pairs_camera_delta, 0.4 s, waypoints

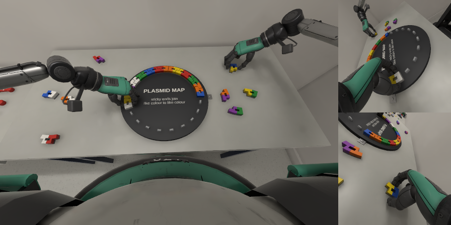R 316 -224 587, -1 43 90, -98 -18 8, 42, tips 15 18 124, 23 75 126, 7 75 126, -10 40 66, -21 39 60. L -164 -37 481, -1 44 90, -96 25 -13, 25, tips 14 -27 124, 24 -66 125, 6 -67 125, -10 -43 56, -22 -42 51. Base. Head -2 58. Camera 443, 0 -44 -90

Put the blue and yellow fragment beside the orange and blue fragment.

R: position x=+0 y=+0 z=+0 rotation rx=-0.1 ry=+0.0 rz=+0.0 grip=-23 thumb thumb_x=+0 thumb_y=+12 thumb_z=+0 index index_x=+0 index_y=-13 index_z=+0 middle middle_x=+0 middle_y=-13 middle_z=+0 ring ring_x=+0 ring_y=+0 ring_z=+0 little little_x=+0 little_y=+0 little_z=+0 | L: position x=-1 y=+0 z=-1 rotation rx=-0.1 ry=+0.0 rz=+0.0 grip=-13 index index_x=+0 index_y=+0 index_z=+0 middle middle_x=+0 middle_y=+0 middle_z=+0 ring ring_x=+0 ring_y=+0 ring_z=+0 little little_x=+1 little_y=+1 little_z=+0 | base forward=+0 left=+0 turn_left=+0.0
